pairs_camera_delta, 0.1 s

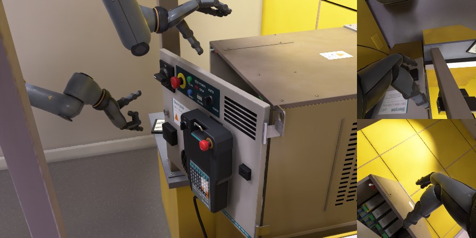R 85 -236 962, 79 49 37, 51 -86 4, 96, tips 17 -13 122, 29 106 123, 6 107 125, -18 107 121. L -125 -22 1154, 78 -18 60, -9 -98 -18, 70, tips 17 12 122, 29 -105 124, 6 -44 75, -13 -40 67. Camera 1456, -5 -87 -48

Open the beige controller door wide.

R: position x=+0 y=+0 z=+0 thumb thumb_x=+0 thumb_y=+0 thumb_z=+0 index index_x=+0 index_y=+0 index_z=+0 middle middle_x=+0 middle_y=+0 middle_z=+0 ring ring_x=+0 ring_y=+0 ring_z=+0 | L: position x=-12 y=-17 z=+24 rotation rx=-9.8 ry=-3.8 rz=-8.2 grip=+1 thumb thumb_x=+0 thumb_y=+0 thumb_z=+0 index index_x=+0 index_y=-1 index_z=+0 middle middle_x=+0 middle_y=+0 middle_z=+0 ring ring_x=+0 ring_y=+0 ring_z=+0
